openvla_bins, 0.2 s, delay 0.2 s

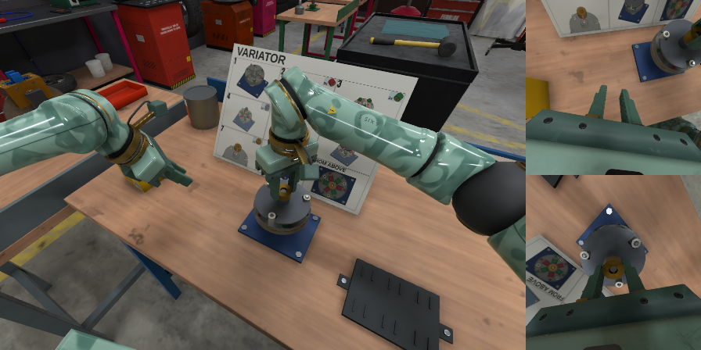R 45 32 496, 0 70 71, -86 36 -36, 35. L -176 2 502, 40 38 83, 60 58 -55, 24. Base. Camera 519, 0 -70 -72

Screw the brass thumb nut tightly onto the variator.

127 128 128 129 71 71 116 128 128 128 128 128 128 57 128 128 128
